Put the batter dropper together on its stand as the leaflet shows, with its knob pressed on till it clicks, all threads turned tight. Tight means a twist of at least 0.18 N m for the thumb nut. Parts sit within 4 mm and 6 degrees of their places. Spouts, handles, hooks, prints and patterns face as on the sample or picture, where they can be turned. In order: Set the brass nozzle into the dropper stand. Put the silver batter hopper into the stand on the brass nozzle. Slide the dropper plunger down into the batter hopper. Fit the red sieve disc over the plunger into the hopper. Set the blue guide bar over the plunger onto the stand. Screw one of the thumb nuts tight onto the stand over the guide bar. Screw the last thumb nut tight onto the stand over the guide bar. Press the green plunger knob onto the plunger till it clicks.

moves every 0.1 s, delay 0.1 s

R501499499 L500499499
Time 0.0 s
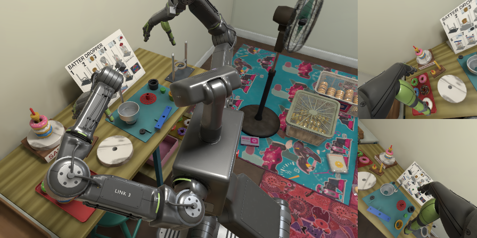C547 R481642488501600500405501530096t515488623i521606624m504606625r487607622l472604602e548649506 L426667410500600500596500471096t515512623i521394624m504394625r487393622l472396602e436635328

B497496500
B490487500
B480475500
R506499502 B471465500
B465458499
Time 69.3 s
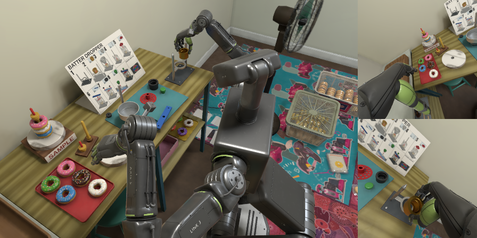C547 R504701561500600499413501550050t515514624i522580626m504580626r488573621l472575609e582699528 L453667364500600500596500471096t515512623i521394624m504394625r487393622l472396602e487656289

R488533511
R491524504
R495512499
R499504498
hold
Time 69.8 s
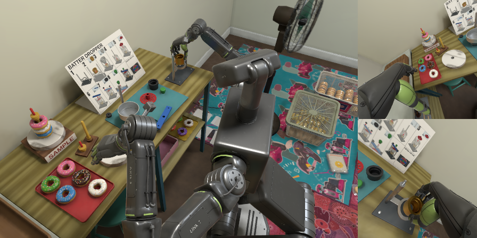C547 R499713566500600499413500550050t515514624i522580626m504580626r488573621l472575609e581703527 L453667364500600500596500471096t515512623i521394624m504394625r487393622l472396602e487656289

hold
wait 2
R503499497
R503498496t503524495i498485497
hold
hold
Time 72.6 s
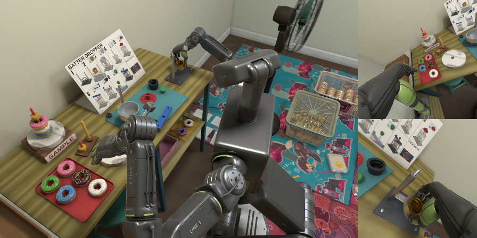C547 R499724565501600501413500549051t515514624i521580625m504580625r488573621l472575609e582709524 L453667364500600500596500471096t515512623i521394624m504394625r487393622l472396602e487656289

Rt500498500i500503500m500503500r500503500l500503500
Rt500496500i500505500m500505500r500505500l500505500
Rt500491500i500510500m500511500r500515500l501512500
Ri500506500m500512500l501510500
Rt500496500r500509500
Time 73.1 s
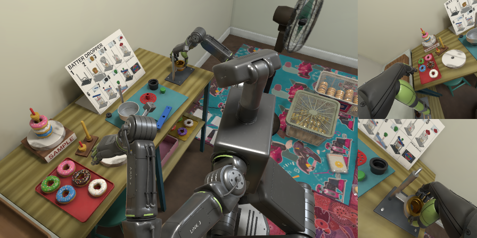C547 R499724565500600501411500546062t515508624i521586625m504584625r488580622l472583610e582709524 L453667364500600500596500471096t515512623i521394624m504394625r487393622l472396602e487656289

Rm501500500l500503499
Rt500501500m500497500
R500494496t500513500i500487500m500488500r500488500l500489500
R497486491m500488500l500487500
R492478481500499500500t500511500i500488500m500488500r500488500l500489500
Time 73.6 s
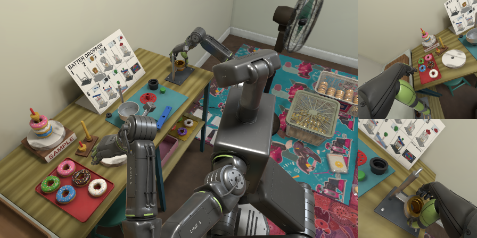C547 R498723565501600500411500546064t515507624i521585625m504587625r488586622l473586609e582708524 L453667364500600500596500471096t515512623i521394624m504394625r487393622l472396602e487656289

R485474471499498499500t500497500i500488500m500488500r500488500l500490500
R480474463499497499500i500495500m500488500r500495500l500495500
R477476459500497499500i500495500m500495500r500495500l500496500
R476479457499497499500t501501500i500499500m500499500l500498500
R475481457499496499500t501513499i500495499m500500499r500497500
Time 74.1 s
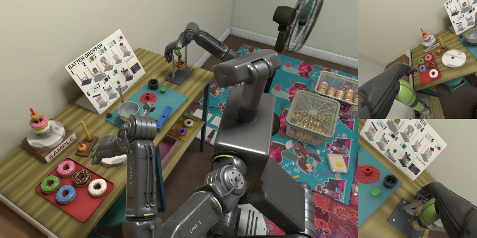C547 R489711550503600500410503543043t514511625i521569625m504569625r488570622l473571609e575701528 L453667364500600500596500471096t515512623i521394624m504394625r487393622l472396602e487656289

R474482456499496499500t500506500i500498500m500497500
R474483456499496499500t500510500i499500500m500500501
R473484456499496499500t501517497i499492498m500496499e451498492
R473485456499496499500t500505500i500500501m500499500e458488494
R473487456499496499500t500504499i500499500m500498499e460483493
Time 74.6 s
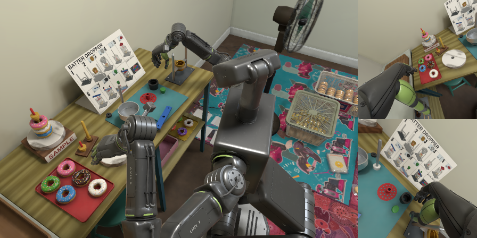C547 R475702527506600499407506537026t515525624i520565625m504568625r488567622l473570609e554700527 L453667364500600500596500471096t515512623i521394624m504394625r487393622l472396602e487656289

R473488456499496499500t501514496i500494498m500496499e461484491
R471489455498496499500t500499501i500502500m500501501e459481488
R471491456498497499500m500502501e460484485
R471493456499497499500e459486481
R470495456499496499500e462485480
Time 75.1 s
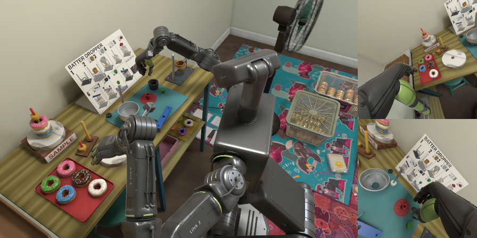C547 R459696504509600498405509530020t516530624i521564625m504566625r488567622l473570609e535691523 L453667364500600500596500471096t515512623i521394624m504394625r487393622l472396602e487656289

R469497457499496499500e462488476
R469500458499496499500e462492472
R468505459499496499500
R468510461499496499500
R469520468499496499500
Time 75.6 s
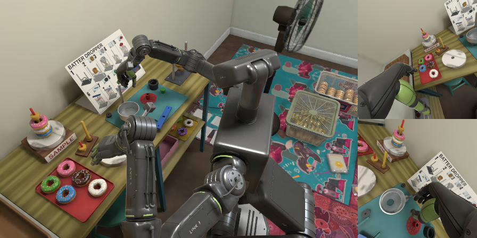C547 R441695482512599497404513523024t515527624i521566625m504567625r488567622l473570609e515685511 L453667364500600500596500471096t515512623i521394624m504394625r487393622l472396602e487656289

R471530478499497499500
R479534491499498500500
R489532502
R496522507
R500510504
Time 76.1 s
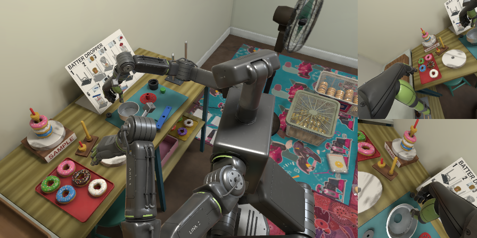C547 R427709472515599496403515518024t515527624i521566625m504567625r488567622l473570609e508690501 L453668363500600500596500471096t515512623i521394624m504394625r487393622l472396602e487656289

hold
hold
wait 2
R502500501
R502500502
R502500502
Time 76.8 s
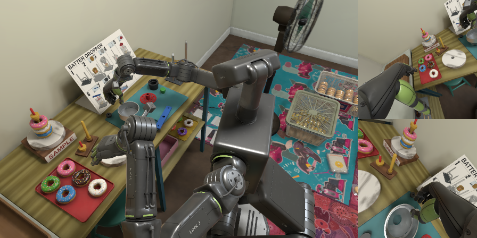C547 R427712473514599496403514518024t515527624i521566625m504567625r488567622l473570609e508691502 L453667364500600500596500471096t515512623i521394624m504394625r487393622l472396602e487656289

hold
hold
R501510499t500504500i500497500m500497500r500496500l500496500
R501520499501500499500t500506500i500496500m500495500r500495500l500495500
R502524499i500496500m500495500r500495500l500495500
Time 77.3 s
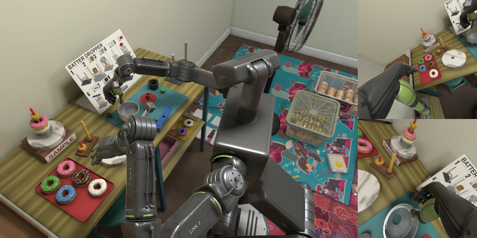C547 R427713474514599496403514518023t515528625i521566625m504566625r488566622l473569609e509692502 L453667364500600500596500471096t515512623i521394624m504394625r487393622l472396602e487656289

R502521499t500505500i500495500m500495500r500495500l500495500
R502515499t500504500i500496500m500495500r500495500l500495500
R502509500t500504500i500495500m500495500r500495500l500495500
R502504500t500505500i500495500m500495500r500495500l500494500
Rt499505500i500495500m500495500r500495500l500494500
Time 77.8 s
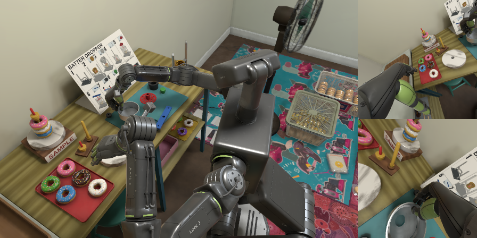C547 R427723473515599497403515518007t516536625i521558625m504558625r488558622l472560609e510697502 L453667364500600500596500471096t515512623i521394624m504394625r487393622l472396602e487656289

Rt499505500i500495500m500495500r500495500l500495500
Rt500502499i500498500m500499500r500495500l500495500
R501500500t502516493i500492496m500497497
Rt504531484i499485492m501493495
Rt506539477i499480489m501490494
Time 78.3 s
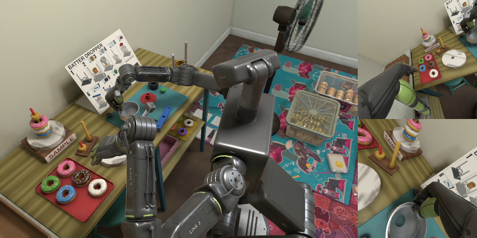C547 R427723473515599497403515518000t515540624i521554625m504554625r488550622l472552610e510697502 L453667364500600500596500471096t515512623i521394624m504394625r487393622l472396602e487656289

Rt506536479
Ri499478489
Rm500489495
hold
R501498499
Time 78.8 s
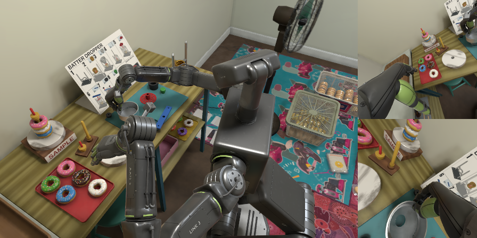C547 R427723473515599497403515518000t516542623i521554625m504554625r488550622l472551610e510697502 L453667364500600500596500471096t515512623i521394624m504394625r487393622l472396602e487656289

hold
hold
R502499500
hold
R502493500
R501481500
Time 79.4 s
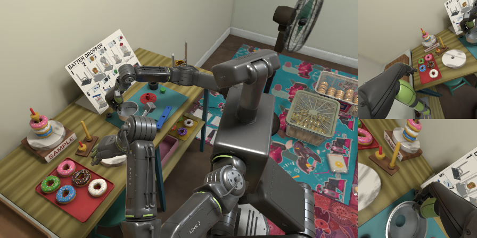C547 R427723473515599497403515518000t516542623i522554625m503554625r488550622l472551610e510697502 L453667364500600500596500471096t515512623i521394624m504394625r487393622l472396602e487656289

R501466500
R501454500500501500500e489473493
R505448504500503500500e489468494
R510447511500504500500e495471498
R518453520500503500500e501475505
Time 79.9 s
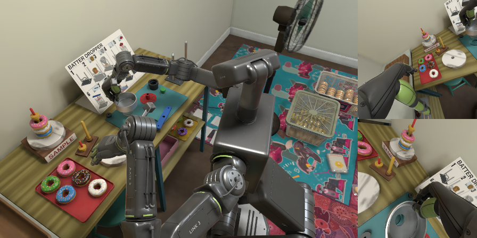C547 R427704474514599497403515520000t516542623i522554625m503554625r488550622l472551610e507687501 L453667364500600500596500471096t515512623i521394624m504394625r487393622l472396602e487656289

R524460528500503499500e509480512
R529467535500504499500e513486517
R531470538500504500500e519486520
R533475539500504500500e524484523
R533477541500504500500e529482524
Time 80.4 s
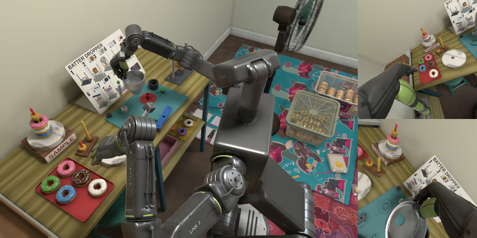C547 R439684489514599496405515527000t516542623i522554625m503554625r488550622l472551609e514677510 L453668364500600500596500471096t515512623i521394624m504394625r487393622l472396602e487656289

R533480542499504499500e531485522
R534483542499503499500e527488518
R534485543500503499500t505534480m501489494e530489517
R533487543500504500500e530491515
R533488544500504500500
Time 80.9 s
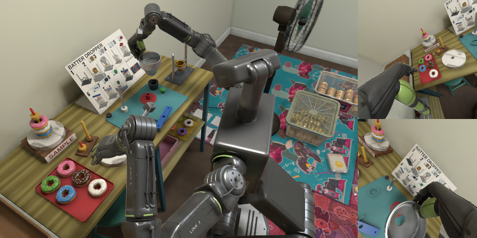C547 R457674511514599495407515533000t516542623i522554625m503553625r488550622l472551609e532669522 L453667364500600500596500471096t515512623i521394624m504394625r487393622l472396602e487656289

R533492545500504499500
R533495545500504499500
R532497545500503500500
R532500546500503500500
R531505546500504500500t504534480i497477488
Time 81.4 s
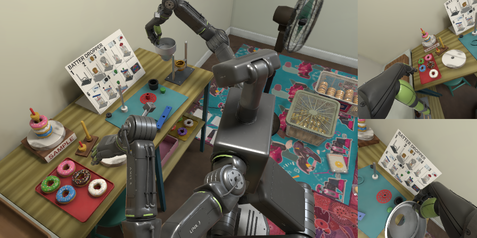C547 R474670535513599493409515539000t516542623i522554625m502553624r488550622l472551609e548669528 L453667364500600500596500471096t515512623i521394624m504394625r487393622l472396602e487656289

R528510546500504500500
R526516545501504500500
R522524543501504499500
R516531539500504499500
R509538533500503500500
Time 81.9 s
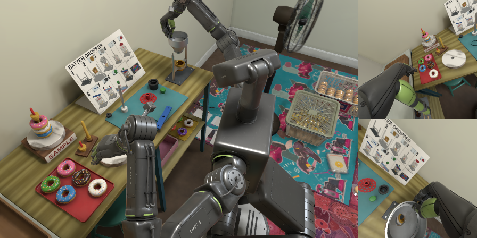C547 R489677560513599493412515546000t516542623i522554625m502553624r488550622l472551609e561672531 L453667364500600500596500471096t515512623i521394624m504394625r487393622l472396602e487656289

R502543524500503500500m502488494
R497541515
R494532507
R496520502
R499508499
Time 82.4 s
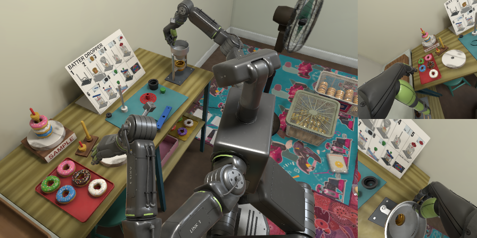C547 R489698572513599491414516549000t515542623i522554625m501552624r488549622l472551610e565678532 L453667364500600500596500471096t515512623i521394624m504394625r487393622l472396602e487656289

Rm504488493
hold
hold
Ri497476488m499490495
hold
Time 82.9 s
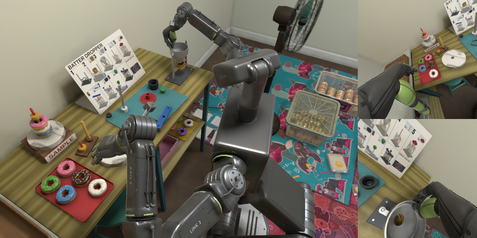C547 R488700572513599491414515549000t517542623i522554625m506553625r488549622l472551609e565679532 L453667364500600500596500471096t515512623i521394624m504394625r487393622l472396602e487656289

R500499497
hold
Rm501489493
hold
hold
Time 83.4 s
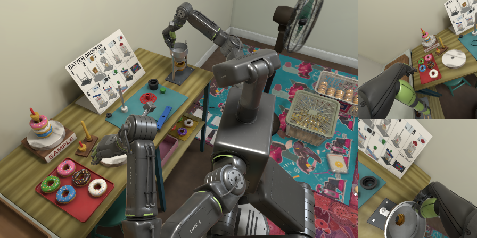C547 R488700572513599491414515549000t516542623i521554625m504553624r488549622l472551610e565679531 L453667364500600500596500471096t515512623i521394624m504394625r487393622l472396602e487656289

R503502500499500499500
R504504500498500498500
R503505499
R501504499
R501505499
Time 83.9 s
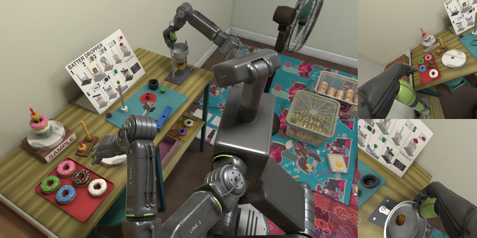C547 R489702572514598490415518549000t516542623i521554625m503553624r488549622l472551609e565679531 L453667364500600500596500471096t515512623i521394624m504394625r487393622l472396602e487656289

R502507499
R502509499
R501508499
R501505498
Rt503534481i498476487m502490495
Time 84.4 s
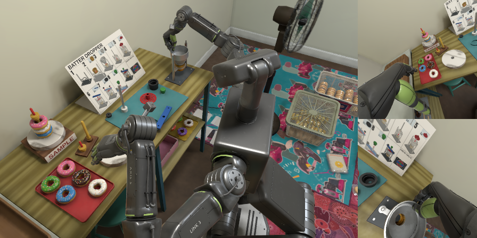C547 R489706573514598490415518549000t516542623i521554625m503553624r488549622l472551610e566680532 L453667364500600500596500471096t515512623i521394624m504394625r487393622l472396602e487656289

hold
hold
R501500499500498500500t501518492i499488494m499495497
R501500499499496500500t500501500i500501500m498499499
Rt500498500i500503501m499502500r500502500l500502500
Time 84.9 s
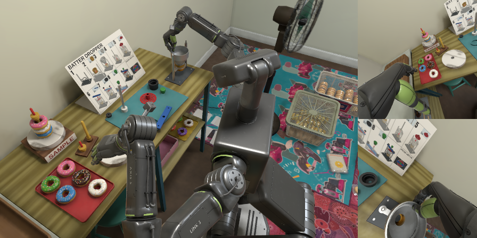C547 R489706573514598490414517548000t516541624i521554625m506553624r488549622l472551610e566680532 L453667364500600500596500471096t515512623i521394624m504394625r487393622l472396602e487656289

R501500498500499500500t500497500i500504500m500504500r500505500l500505500
Rt500491500i500509500m500510500r500511500l500515500
Rt500489500l500514500
Rt500492500m499506501r500509500l500509500
Rr500506500l501503500
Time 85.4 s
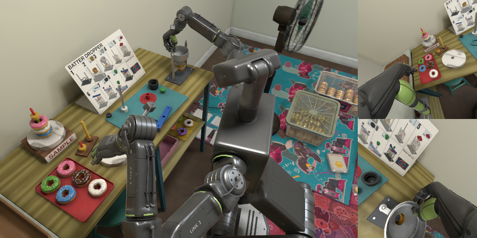C547 R489706572515598490413518546015t515532624i521563625m505562624r488559622l472564610e566680531 L453667364500600500596500471096t515512623i521394624m504394625r487393622l472396602e487656289

R501494498t500493500i500507500m500507501r500510500l501508500
R499483495m500507500r500509500
R491477485r500506500
R481478470501498501500e480495499
R473482459501497502500e481496498
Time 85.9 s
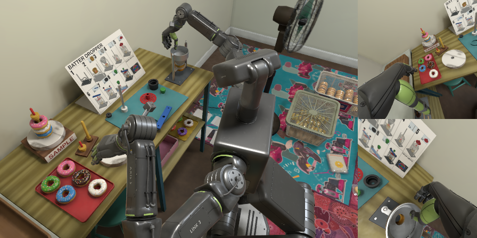C547 R487701570515598490413518546032t515523624i521571625m504571625r488571622l473574610e563679531 L453667364500600500596500471096t515512623i521394624m504394625r487393622l472396602e487656289

R470486454501498503500
R469489453502498504500
R469491453502498504500
R469491452501498503500
R469492452501498503500
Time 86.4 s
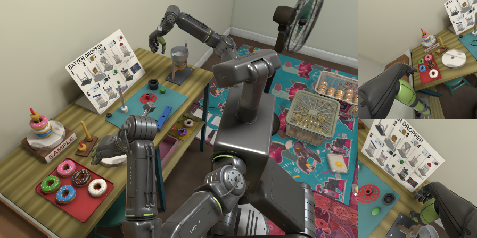C547 R470693547510599494410512543034t515523624i521571625m504571625r488572622l473574610e555678530 L453667364500600500596500471096t515512623i521394624m504394625r487393622l472396602e487656289

R469494453501498503500
R469495453501498503500e465498489
R468495452502498503500e464497486
R468495452502498504500e461497483
R469497452501498504500e461498481
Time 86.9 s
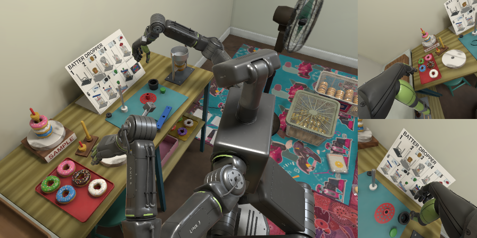C547 R452690523505600497408506540034t515523624i521571625m504571625r488572622l473574610e540677526 L453667364500600500596500471096t515512623i521394624m504394625r487393622l472396602e487656289

R469498453501498503500e463497479
R469499454502498503500
R470502454501498503500
R475505460501498503500
R481509470
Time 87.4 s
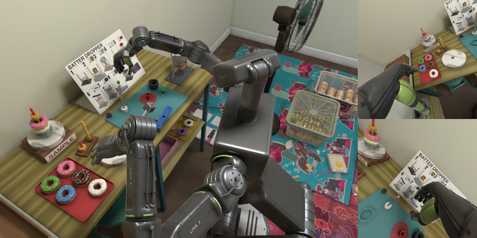C547 R434689498500600500407500536034t515523624i521571625m504571625r488572622l473574610e522676516 L453667364500600500596500471096t515512623i521394624m504394625r487393622l472396602e487656289

R489509482
R497505493
R501502499
hold
R502500500
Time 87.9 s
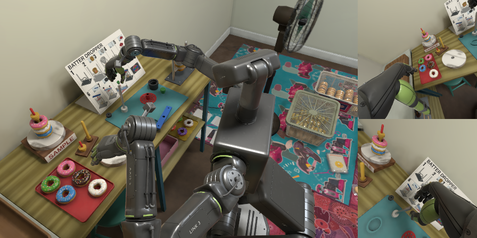C547 R428692489498600500407498536034t515523624i521571625m504571625r488572622l473574610e516677511 L453667364500600500596500471096t515512623i521394624m504394625r487393622l472396602e487656289

hold
hold
R502500501
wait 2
R502500500
hold
R502502500t500504500i500495500m500495500r500495500l500496500
R502510500
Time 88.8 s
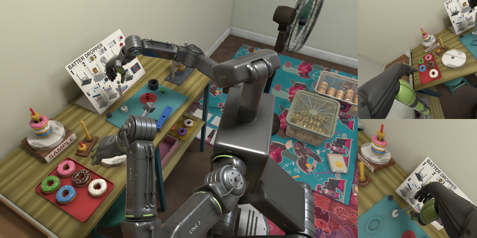C547 R428692490498600500407498536034t515523624i521571625m504571625r488572622l473574610e516677512 L453667364500600500596500471096t515512623i521394624m504394625r487393622l472396602e487656289

R502519500t500504500i500495500m500495500r500494500l500496500
R502522500t500503500i500495500m500495500r500494500l500496500
R502521500t500503500i500495500m500495500r500494500l500495500
R501515500t500503500i500494500m500495500r500494500l500495500
R501509499t500503500i500494500m500495500r500494500l500494500
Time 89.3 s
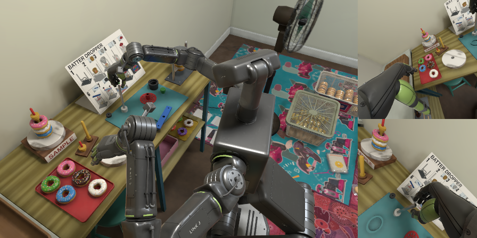C547 R428701490498600500407498536020t515528624i521563626m504563625r488563622l473567610e518682513 L453667364500600500596500471096t515512623i521394624m504394625r487393622l472396602e487656289

Rt500504500i500494500m500495500r500494500l500494500
R502501500i500494500m500495500r500494500l500494500
Rt499498500i500494500m500495500r500494500l500494500
Ri500494499m500495500l500494500
Rt500501500i499498499m500499500r500495499l500493500
